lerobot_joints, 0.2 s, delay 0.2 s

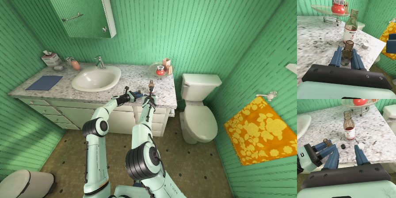R joints 109 -63 105 86 82 12 136, 571 49 99, 85 8 -53, 9 -100 0, 49. L joints 10 50 4 59 73 46 64, 643 131 43, 65 -71 -26, -74 -67 0, 31. Torso joints 264. Camera 35 7 673, 66 6 -75, 8 -100 0
{"right_j1.pos": 109.2, "right_j2.pos": -63.3, "right_j3.pos": 105.2, "right_j4.pos": 85.7, "right_j5.pos": 81.8, "right_j6.pos": 12.2, "right_j7.pos": 136.1, "right_grip.pos": 52, "left_j1.pos": 10.1, "left_j2.pos": 50.4, "left_j3.pos": 3.5, "left_j4.pos": 58.8, "left_j5.pos": 73.5, "left_j6.pos": 45.7, "left_j7.pos": 63.5, "left_grip.pos": 33, "t1.pos": 264.2}

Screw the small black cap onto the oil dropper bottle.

{"right_j1.pos": 109.2, "right_j2.pos": -63.2, "right_j3.pos": 105.2, "right_j4.pos": 85.7, "right_j5.pos": 81.8, "right_j6.pos": 12.2, "right_j7.pos": 136.0, "right_grip.pos": 52, "left_j1.pos": 15.4, "left_j2.pos": 37.7, "left_j3.pos": 7.9, "left_j4.pos": 81.5, "left_j5.pos": 81.1, "left_j6.pos": 43.4, "left_j7.pos": 49.7, "left_grip.pos": 0, "t1.pos": 264.2}
